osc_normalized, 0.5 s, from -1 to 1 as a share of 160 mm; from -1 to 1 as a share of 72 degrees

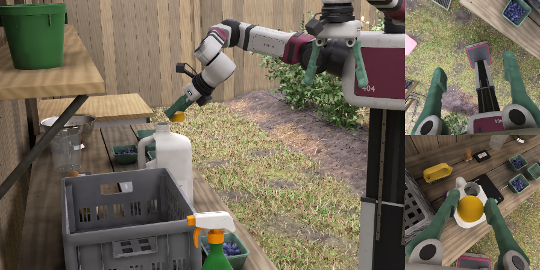R 301 -572 314, -1 -76 -65, -100 1 0, 45. L 527 -16 470, 0 0 -100, 0 -100 0, 100. Camera 1654 336 656, -83 -50 -25, -51 86 -3

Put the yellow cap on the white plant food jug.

[-0.003, -0.125, -0.013, -0.074, -0.005, -0.001, 0.40, 0.000, 0.001, 0.000, 0.000, 0.000, 0.000, -1.00]
